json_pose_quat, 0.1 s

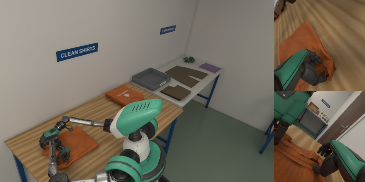R 689 3 837, 13 33 -94, 36 86 35, 42, tips 15 18 124, 21 75 125, 4 75 125, -12 76 122, -27 78 109. L 529 73 834, 12 30 -95, 35 88 33, 43, tips 15 -18 124, 21 -76 126, 4 -75 125, -13 -76 121, -27 -77 109. Base. Camera -82 810 1964, 19 -84 -51, -95 -28 11
{"right": {"position": [0.689, 0.003, 0.837], "rotation": [0.032, 0.193, 0.965, 0.175], "gripper": 0.042, "thumb": [0.015, 0.018, 0.124], "index": [0.021, 0.075, 0.125], "middle": [0.004, 0.075, 0.125], "ring": [-0.012, 0.076, 0.122], "little": [-0.027, 0.078, 0.109]}, "left": {"position": [0.529, 0.073, 0.834], "rotation": [0.032, 0.185, 0.969, 0.162], "gripper": 0.043, "thumb": [0.015, -0.018, 0.124], "index": [0.021, -0.076, 0.126], "middle": [0.004, -0.075, 0.125], "ring": [-0.013, -0.076, 0.121], "little": [-0.027, -0.077, 0.109]}, "base": [0.000, 0.000, 0.000]}

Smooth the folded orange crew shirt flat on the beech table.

{"right": {"position": [0.695, 0.009, 0.837], "rotation": [0.033, 0.193, 0.965, 0.175], "thumb": [0.015, 0.019, 0.124], "index": [0.021, 0.076, 0.125]}, "left": {"position": [0.530, 0.083, 0.833], "rotation": [0.032, 0.185, 0.969, 0.163], "gripper": 0.042, "index": [0.022, -0.075, 0.126], "middle": [0.004, -0.076, 0.125], "ring": [-0.012, -0.076, 0.121], "little": [-0.027, -0.078, 0.109]}}
